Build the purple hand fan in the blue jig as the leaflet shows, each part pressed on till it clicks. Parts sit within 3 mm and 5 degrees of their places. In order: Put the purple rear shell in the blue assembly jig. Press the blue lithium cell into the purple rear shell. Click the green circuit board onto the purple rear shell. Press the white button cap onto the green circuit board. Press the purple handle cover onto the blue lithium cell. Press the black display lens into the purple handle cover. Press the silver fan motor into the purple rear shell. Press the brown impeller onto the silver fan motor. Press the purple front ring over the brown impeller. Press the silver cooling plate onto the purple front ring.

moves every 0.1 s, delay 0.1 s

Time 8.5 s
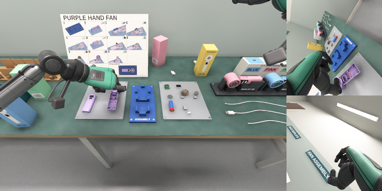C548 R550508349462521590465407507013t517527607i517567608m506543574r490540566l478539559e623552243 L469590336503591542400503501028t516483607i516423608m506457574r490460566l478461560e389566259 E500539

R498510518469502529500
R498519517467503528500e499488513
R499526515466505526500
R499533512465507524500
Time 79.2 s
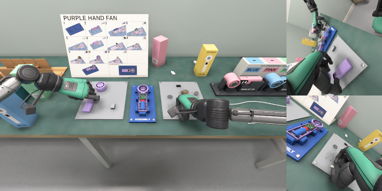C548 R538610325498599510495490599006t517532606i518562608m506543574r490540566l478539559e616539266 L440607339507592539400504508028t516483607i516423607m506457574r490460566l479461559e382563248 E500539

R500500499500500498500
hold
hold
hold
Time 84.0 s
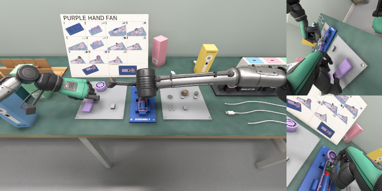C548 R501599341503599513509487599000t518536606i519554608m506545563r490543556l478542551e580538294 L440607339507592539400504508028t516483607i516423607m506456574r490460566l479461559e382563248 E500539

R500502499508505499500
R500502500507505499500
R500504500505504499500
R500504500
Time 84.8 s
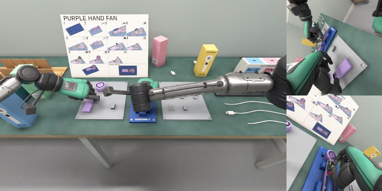C548 R501602342506597524516476596000t518536606i519554608m506545563r490543556l478542551e577540295 L440607339507592539400504508028t516483607i516423607m506456574r490460566l479461559e382563248 E500539

Rt501504499i501496498
Rt500501499i500499499
Rt500499500i500501500
Rt500498500
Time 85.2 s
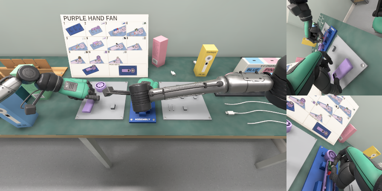C548 R501602342506597523516476596000t518536606i519554608m506545563r490543556l478542551e577540295 L440607339507592539400504508028t516483607i516423607m506457574r490460566l479461559e382563248 E500539

Rt500498500i500502500
Rt500497500i500503500
Rt500496500i499505500
Rt500498500i499506500m500499505r500499502l500500502
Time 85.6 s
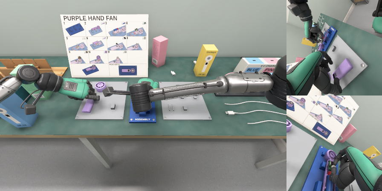C548 R501602342506597523516476596002t518533606i519557608m506545563r490543556l478542551e577540295 L440607339507592539400504508028t516483607i516423607m506457574r490460566l479461559e382563248 E500539

Ri499504500m500499506r500498506l500499503
Rm500500506l500499503
R500499500500499500500t500500501m500500503
R501497499500494500500l501500502
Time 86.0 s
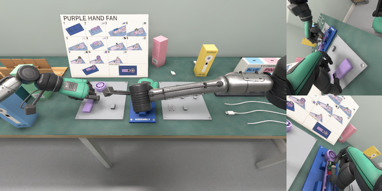C548 R501602342506597523516476596006t518532606i518562608m506544569r490541561l478541554e577540295 L440607339507592539400504508028t516483607i516423607m506457574r490460566l479461559e382563248 E500539

R502495499499488500500m500500501r500500501
R503495499497479500500m500500502r500500502l500500502e526488491
R504497498495471500500m500500502e535486486
R504498498495466500500m500500502r500500502l500500502e534485484
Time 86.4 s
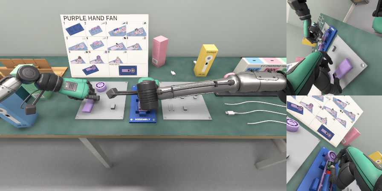C548 R502600341501598521492479597006t518532607i518562608m506543571r490541563l478541556e587536292 L440607339507592539400504508028t516483607i516423607m506457574r490460566l479461559e382563248 E500539

R504499498494465500500m500500502r500500502
R503499499494464499500m500500502
R503499501495465498500m500500502r500499501l501499501
R503498502497468498500
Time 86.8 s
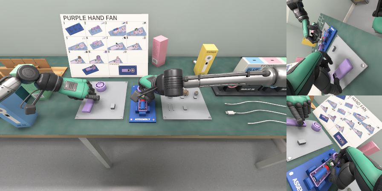C548 R503600340495599511444488582006t518532607i518562608m507543573r490541565l478541558e596529286 L440606339507592539400504508028t516483607i516423607m506457574r490460566l479461559e382563248 E500539

R502498502497471498500r500499501
R502498502497473498500l500499501
R501498502498473497500
R501499501499474497500
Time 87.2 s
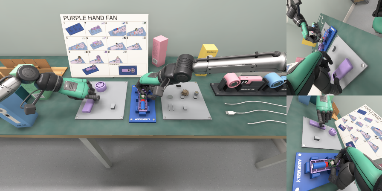C548 R504600341496600504415494552006t518532607i518562608m507543574r490540566l478539559e595525287 L440607339507592539400504508028t516483607i516423607m506457574r490460566l479461559e382563248 E500539

R500499499499478498500
R499499498499484499500e496509503
hold
R500500499500497500500
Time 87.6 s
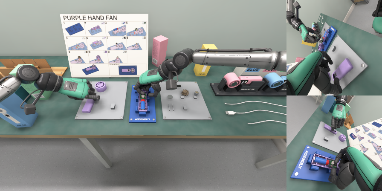C548 R504600341498600502403497526006t518532607i518562608m507543574r490540566l478539559e593529288 L440607339507592539400504508028t516483607i516423607m506457574r490460566l479461559e382563248 E500539

hold
hold
R500502501
R499504502
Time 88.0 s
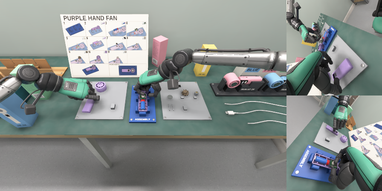C548 R504600341498600502403497525006t518532607i518562608m507543574r490540566l478539559e593530288 L440607339507592539400504508028t516483607i516423607m506456574r490460566l479461559e382563248 E500539

R499503501500499499500
R500501500500497499500
R500500501500495500500
R500500501500493500500
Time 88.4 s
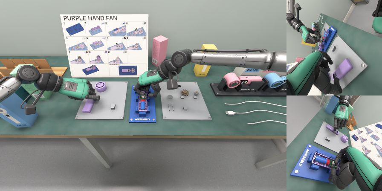C548 R504601341498600502402498522005t518532607i518562608m507543574r490540566l478539559e592531289 L440607339507592539400504508028t516483607i516423607m506456574r490460566l479461559e382563248 E500539

R500500500500494500500
R500500500500496500500
R500500500
R500500500500499500500
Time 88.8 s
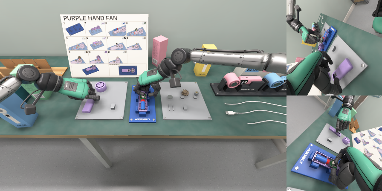C548 R504601341498600501401498515005t518532607i518562608m507543574r490540566l478539559e592533289 L440607339507592539400504508028t516483607i516423607m506457574r490460566l479461559e382563248 E500539

hold
hold
R500505500
R500508500
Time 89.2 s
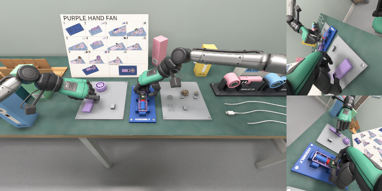C548 R504601341498600501401498514005t518532607i518561607m507543574r490540566l478539559e592533289 L440607339507592539400504508028t516483607i516423607m506456574r490460566l479461559e382563248 E500539

R501508500
Ri499501503
Ri499502504
hold
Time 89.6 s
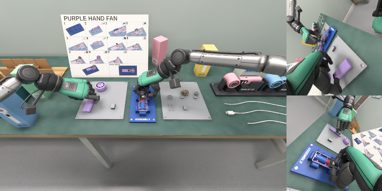C548 R503602342497600502401497514005t518532607i518560606m507543574r490540566l478539559e592534290 L440607339507592539400504508028t516483607i516423607m506457574r490460566l479461559e382563248 E500539

Ri499503504
R502508500
R502510500i499504505
Ri498504505
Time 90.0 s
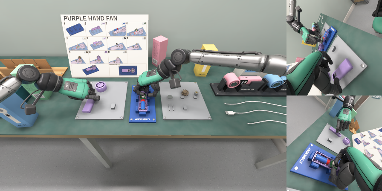C548 R503602342497600502401497514005t518532607i518560606m507543574r490540566l478539559e592534290 L440607339507592539400504508028t516483607i516423607m506456574r490460566l479461559e382563248 E500539

Ri498505505
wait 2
R502502500i498506506 L499505502500499500500
R504494501t500497500i498509506 L499511503
R513490508t499493500i497515504 L500513502500499501500
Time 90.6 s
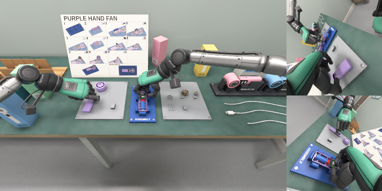C548 R504601342497600501401497514006t518532607i518562609m507543574r490540566l478539559e592533289 L440608339507592539400504507028t516483607i516423607m506457574r490460566l479461559e382564248 E500539

R524489516500499499500i498513501e507496496 L500511501t500496499i500503500
R534492522500497500500i500502497e507500495 L500507500t500494499i500505500
R540496525500495500500i501496496e504506497 L500504499
R543499527500493500500i501495497e500508500 Li501505500
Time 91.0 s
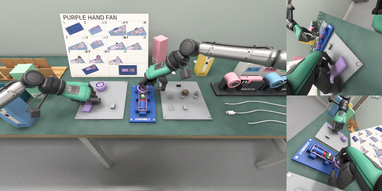C548 R515597349498600501401498511018t517525607i516573610m507543574r490540566l478539559e595534287 L440612339506592539400503507022t516479606i517427607m506457574r490460566l479461559e383565248 E500539

R543502528500492499500 L500502499i501505500
R542501528500492499500 Li501505500
R541503527500493500500i500499500 Lt500502500i500501500
R538510525501496500500 Lt500497499i500504498m500500499r500499499l500500499
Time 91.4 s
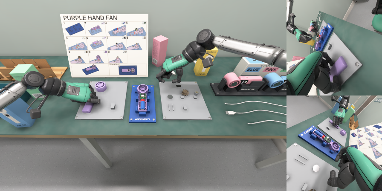C548 R534597360498600501400498499016t517525607i517570608m507543574r490540566l478539559e591538289 L440612339506592539400503507019t516478606i517432608m506457574r490460566l479461559e383565248 E500539

R532516521501498499500 Lt501492498i501508497m500500497r500500497l501500497
R521519513500499499500 Lt501489497i502510496
R510517507 Lm500500497r500500497l501499497
R503511502 Lt501488496i502513495m500500497r500500497
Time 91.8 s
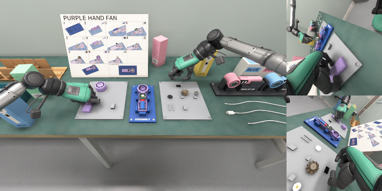C548 R545604367497600500400497496016t517525607i517569608m507543574r490540566l478539559e584543292 L440612339506592539400503507018t516477607i517431607m506456571r491460563l479461557e383565248 E500539

Lm500500497l500500498
R500500500 Lm500500497r500500497l500500498
hold
L500500501m500500497r499499497l500499498
L500496500
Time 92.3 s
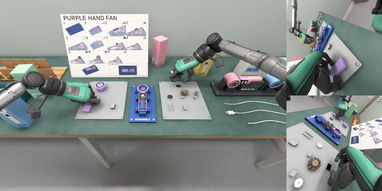C548 R546606368498600501400498496016t517525607i517569608m507543574r490540566l478539559e584543292 L440612339506592539400503507018t516477607i517431608m506456567r491460559l479460553e383565248 E500539

L500490500m500500497l500499498
L500480500
L503472500m500499498r500499499l500499499
L519472499
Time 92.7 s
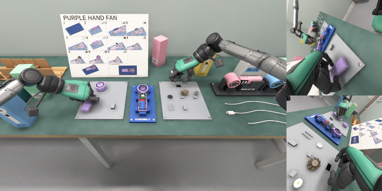C548 R546606368498600501400498496016t517525607i517569608m507543574r490540566l478539559e584543292 L440608339506592539400503507018t517477607i517432608m507456564r490459557l478459552e382564248 E500539

L536477498
L548487497500499500500r500498499
L552495497500498500500
L554499497500497499500
